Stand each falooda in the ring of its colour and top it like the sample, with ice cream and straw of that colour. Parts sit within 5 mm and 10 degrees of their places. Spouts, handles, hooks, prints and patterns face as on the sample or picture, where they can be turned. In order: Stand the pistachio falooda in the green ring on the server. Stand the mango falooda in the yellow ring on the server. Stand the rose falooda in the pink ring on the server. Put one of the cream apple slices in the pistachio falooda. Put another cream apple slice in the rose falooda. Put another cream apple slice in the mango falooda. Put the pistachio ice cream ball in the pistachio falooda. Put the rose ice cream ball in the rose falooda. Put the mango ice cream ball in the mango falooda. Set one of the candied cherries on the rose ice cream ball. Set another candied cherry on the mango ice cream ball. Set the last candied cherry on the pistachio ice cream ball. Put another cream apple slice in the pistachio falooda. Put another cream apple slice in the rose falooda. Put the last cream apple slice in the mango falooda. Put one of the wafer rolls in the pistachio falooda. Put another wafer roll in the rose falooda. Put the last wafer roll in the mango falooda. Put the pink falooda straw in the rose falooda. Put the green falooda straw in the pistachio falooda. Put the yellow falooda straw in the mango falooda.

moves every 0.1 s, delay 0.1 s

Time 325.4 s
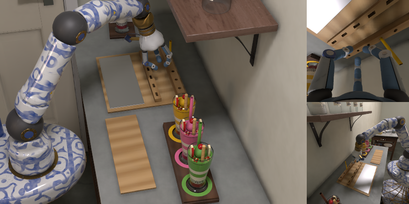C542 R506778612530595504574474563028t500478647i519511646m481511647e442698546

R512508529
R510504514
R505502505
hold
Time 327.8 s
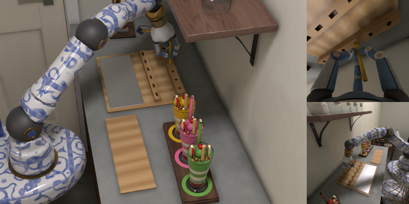C542 R516783631530595505573474563005t500490647i511506647m493504647e453714560

R500483500
R500479500
R500480499
R500483492500500499500
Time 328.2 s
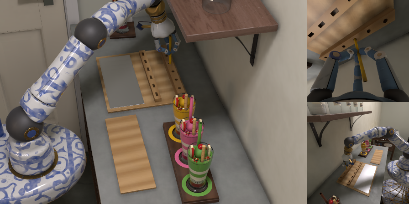C542 R516777631530595505573474563004t500490646i510506646m492504646e452713560

R499485482500500498500
R498482468501501498500
R499479457501503498500
R500476448501505499500t500504498i495497497m505498497
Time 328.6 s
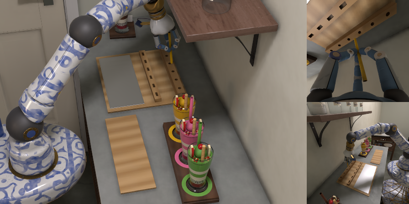C542 R516770623532594505572472563004t500490646i510506646m492504646e448706553

R500476445501506499500i494497497m506497497
R501477443501506498500
R503478443501506499500
R502475444501507500500
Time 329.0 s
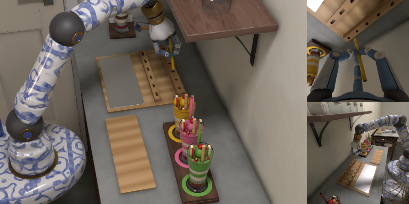C542 R516759600536593505576468556004t500490646i510506646m493504646e437693538

R501473445500507500500
R502474446500507500500
R504478447500506499500
R505481448500505499500
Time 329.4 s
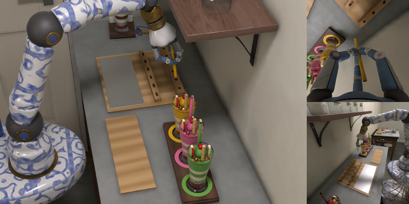C542 R517748575537593503581466548004t500490646i510506646m493504646e426687528

R505484450500505499500
R506487455500504499500
R505490461500502500500
R504496474
